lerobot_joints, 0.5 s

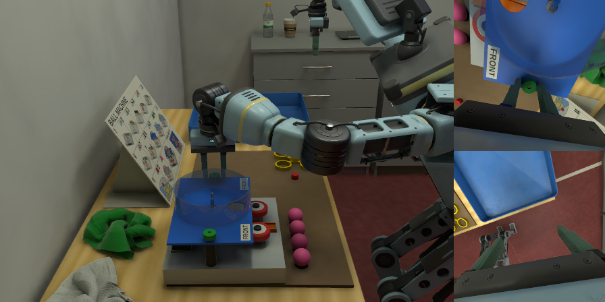R joints 39 119 7 104 122 -97 15, 380 -486 290, 0 0 -100, 0 -100 0, 110. L joints 122 34 -79 67 86 -100 -48, 637 279 137, 0 0 -100, 98 17 0, 34. Torso joints 349. Base. Camera 413 1374 728, 15 -89 -42, -99 -16 -3
{"right_j1.pos": 38.7, "right_j2.pos": 118.6, "right_j3.pos": 7.1, "right_j4.pos": 103.6, "right_j5.pos": 121.6, "right_j6.pos": -97.2, "right_j7.pos": 15.4, "right_grip.pos": 100, "left_j1.pos": 121.9, "left_j2.pos": 34.4, "left_j3.pos": -79.1, "left_j4.pos": 67.1, "left_j5.pos": 86.1, "left_j6.pos": -100.5, "left_j7.pos": -47.6, "left_grip.pos": 31, "t1.pos": 349.3, "forward.pos": 0.0, "left.pos": 0.0, "turn_left.pos": 0.0}

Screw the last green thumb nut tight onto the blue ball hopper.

{"right_j1.pos": 38.7, "right_j2.pos": 118.6, "right_j3.pos": 7.1, "right_j4.pos": 103.6, "right_j5.pos": 121.6, "right_j6.pos": -97.2, "right_j7.pos": 15.4, "right_grip.pos": 100, "left_j1.pos": 121.5, "left_j2.pos": 34.3, "left_j3.pos": -78.5, "left_j4.pos": 67.0, "left_j5.pos": 85.6, "left_j6.pos": -100.9, "left_j7.pos": 15.8, "left_grip.pos": 31, "t1.pos": 349.4, "forward.pos": 0.0, "left.pos": 0.2, "turn_left.pos": 0.0}
